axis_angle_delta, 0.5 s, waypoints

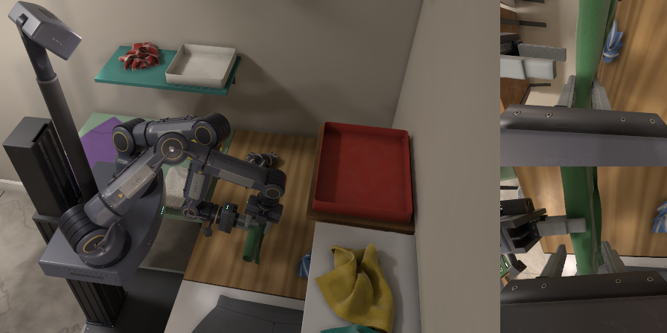R 522 16 943, -24 2 -97, 97 -6 -24, 55. L 509 50 901, 98 -6 -21, -21 1 -98, 23. Base. Camera 681 -927 2154, -13 70 -70, 99 16 -2

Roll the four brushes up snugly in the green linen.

right position: -0.3 0.0 -1.3; rotation: -0.35 0.83 -0.44 0.1; gripper: 5.0
left position: 0.0 0.0 0.0; gripper: 2.0
base: 0.0 0.0 0.0
